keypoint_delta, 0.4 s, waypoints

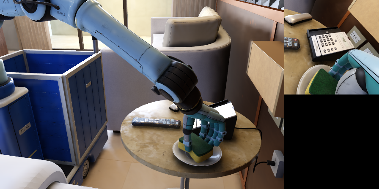R 161 427 610, -1 100 0, 79 1 61, 44, tips 19 19 149, 25 81 150, 4 80 149, -15 76 146, -33 77 130. Camera 1013, -1 40 92, 100 2 0

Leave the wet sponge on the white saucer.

R501511499477501483524500519t499490500i500521500m500522500r500527499l500528500
